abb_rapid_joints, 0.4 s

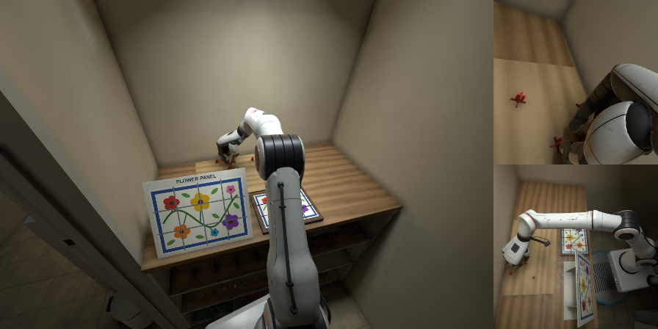R joints 17 40 68 20 66 -93, 779 -94 920, 0 0 -100, 76 65 0, 5, tips 22 48 176, 22 86 178, 9 62 105, -14 57 94, -31 56 85. Torso joints 438. Base. Camera 22 122 1517, 72 -30 -62, -39 -92 0
MoveAbsJ [17.3,40.1,68.3,20.0,65.9,-93.3], vmax, fine, tool0;
g_MoveTo 5.1;
Set_thumb [21.6,47.6,176.4];
Set_index [22.2,85.8,178.4];
Set_middle [8.8,62.1,105.4];
Set_ring [-14.4,57.0,94.0];
Set_little [-30.8,55.9,84.5];
Set_torso [438.1];
Set_base [0.0,0.0,0.0];

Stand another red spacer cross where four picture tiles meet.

MoveAbsJ [17.5,39.5,70.4,21.1,63.8,-93.1], vmax, fine, tool0;
g_MoveTo 5.2;
Set_thumb [21.3,47.0,176.9];
Set_index [22.1,86.0,178.4];
Set_middle [8.9,62.1,105.1];
Set_ring [-14.5,57.2,93.3];
Set_little [-30.4,56.0,84.6];
